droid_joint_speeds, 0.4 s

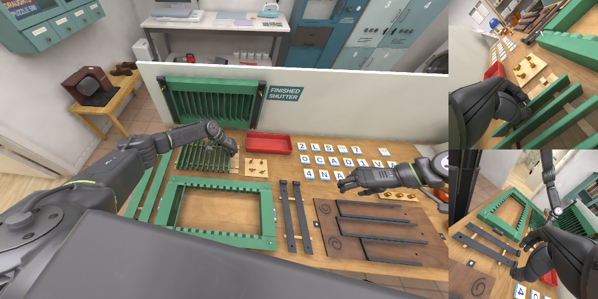R joints 102 89 -117 111 122 -64 -78, 369 -338 232, 0 0 -100, 4 100 0, 40, tips 13 13 104, 20 66 105, 5 66 105, -8 34 56, -18 33 50. L joints 54 26 -77 61 98 -49 -64, 544 81 39, 0 0 -100, -14 99 0, 3, tips 13 -32 104, 20 -47 106, 5 -47 105, -9 -34 52, -18 -33 48. Torso joints 830. Base. Camera 124 14 689, 56 13 -82, 22 -98 0

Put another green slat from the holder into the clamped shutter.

[0.00, 0.00, 0.00, 0.00, 0.00, 0.00, 0.00, 0.50, 0.000, 0.000, 0.000, 0.000, 0.000, 0.000, 0.000, 0.000, 0.000, 0.000, 0.000, 0.000, 0.000, 0.000, 0.000, 0.19, 0.25, -0.13, 0.51, -0.10, -0.04, 0.44, 1.00, 0.000, 0.000, 0.000, -0.002, 0.002, -0.003, 0.000, 0.000, 0.000, 0.000, 0.000, -0.005, -0.001, 0.000, -0.005, 0.000, 0.000, 0.000, 0.000]
